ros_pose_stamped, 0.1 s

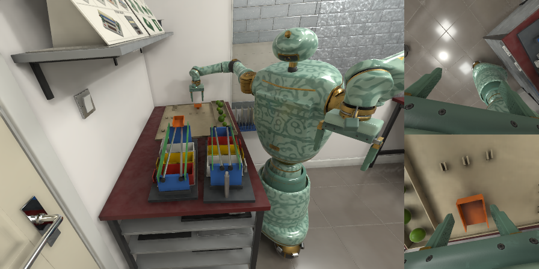R 125 -728 82, 0 0 -100, 82 -57 0, 70. L 383 331 250, 1 0 -100, 0 -100 0, 110. Base. Camera 936 457 592, -50 -71 -50, -80 60 -6
right_pose: {position: {x: 0.1253, y: -0.7285, z: 0.0822}, orientation: {x: 0.886, y: 0.464, z: 0.002, w: 0.002}}
right_gripper: {position: 0.0697}
left_pose: {position: {x: 0.3834, y: 0.3311, z: 0.2497}, orientation: {x: 1.000, y: 0.000, z: 0.005, w: 0.001}}
left_gripper: {position: 0.1100}
base: {forward: 0.0000, left: 0.0000, turn_left: 0.000}

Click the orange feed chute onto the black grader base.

right_pose: {position: {x: 0.1255, y: -0.7287, z: 0.0608}, orientation: {x: 0.886, y: 0.464, z: 0.004, w: -0.002}}
left_pose: {position: {x: 0.3836, y: 0.3311, z: 0.2496}, orientation: {x: 1.000, y: 0.000, z: 0.004, w: 0.001}}
base: {forward: 0.0001, left: 0.0001, turn_left: 0.000}
